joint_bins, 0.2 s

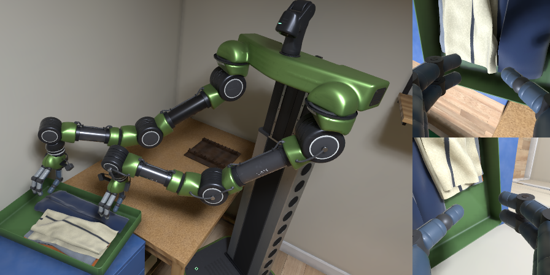R joints 14 51 52 -3 -106 -50, 783 -341 161, 48 34 -81, 67 46 59, 40, tips 0 -29 145, 12 28 147, -12 28 147. L joints -39 42 63 17 -107 76, 599 -167 123, 37 17 -91, -75 -52 -40, 46, tips 0 32 145, 12 -31 146, -12 -31 146. Torso joints 609. Base. Camera 798 576 939, -54 -66 -52, -82 56 13

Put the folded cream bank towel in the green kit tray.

128 128 128 128 128 128 81 128 128 128 128 128 128 128 128 128 128 129 131 128 125 129 92 128 128 128 128 128 128 128 128 128 128 128 128 128
